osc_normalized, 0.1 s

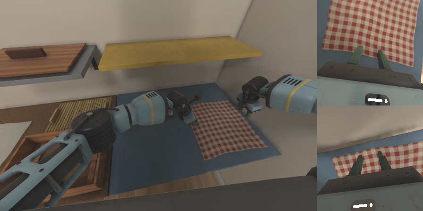R 538 -546 50, 3 -34 -94, -100 -10 0, 44. L 509 -238 52, 5 -59 -81, -100 -8 1, 44. Base. Head -6 47. Camera 175 -8 550, 68 -7 -73, -10 -100 0

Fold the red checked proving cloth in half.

[-0.003, -0.027, -0.020, 0.000, 0.000, 0.000, 0.20, -0.004, -0.016, -0.020, 0.000, 0.000, 0.000, 0.20, 0.000, 0.000, 0.000, 0.000, 0.000]
